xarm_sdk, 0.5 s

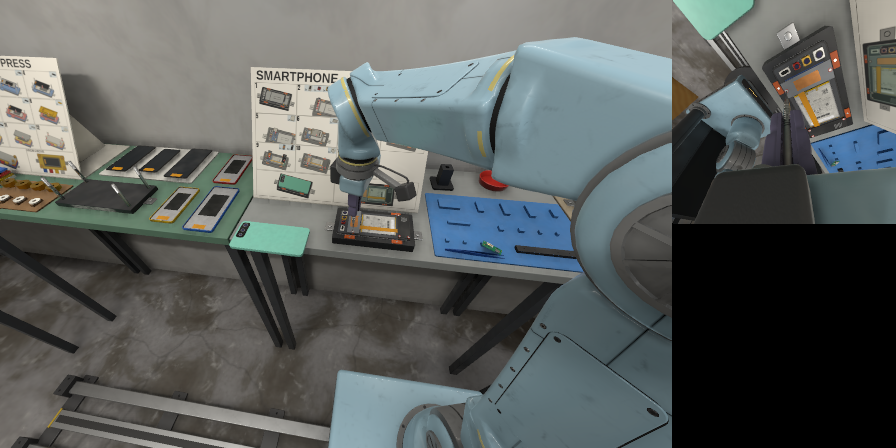R 381 212 99, 1 0 -100, 96 -27 0, 7. Base. Head 8 46. Camera 19 196 427, 69 10 -72, 14 -99 0
arm.set_servo_cartesian([380.7, 211.7, 98.7, 179.7, -0.2, 74.3])
arm.set_gripper_position(82)
base.move(0.0, 0.0, 0.0)
head.move(8.1, 46.0)

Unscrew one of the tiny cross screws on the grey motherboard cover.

arm.set_servo_cartesian([381.9, 207.9, 94.7, 180.0, -0.1, 131.2])
arm.set_gripper_position(0)
base.move(0.0, -0.1, 0.0)
